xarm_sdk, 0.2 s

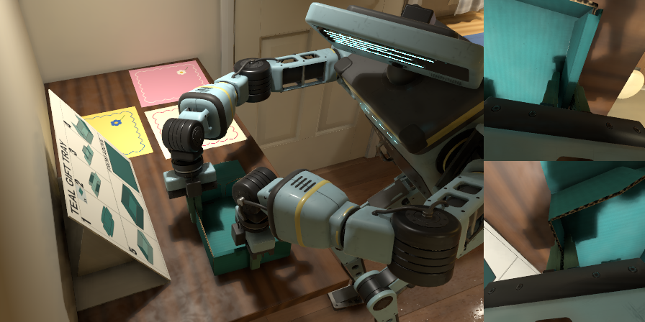R 640 20 32, -3 26 -97, -100 -2 3, 2. L 548 165 19, 0 1 -100, -3 100 1, 16. Base. Camera 768 739 823, -24 -72 -65, -95 30 2
right.set_servo_cartesian([639.8, 19.7, 32.4, 178.4, 15.1, -89.4])
right.set_gripper_position(16)
left.set_servo_cartesian([547.7, 165.2, 18.8, 179.5, 0.0, -178.5])
left.set_gripper_position(127)
base.move(0.0, 0.0, 0.0)

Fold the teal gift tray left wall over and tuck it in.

right.set_servo_cartesian([640.3, 20.0, 28.5, 178.2, 15.0, -89.9])
right.set_gripper_position(1)
left.set_servo_cartesian([547.7, 166.2, 22.8, 179.6, -0.2, -178.6])
left.set_gripper_position(174)
base.move(0.0, 0.1, 0.0)
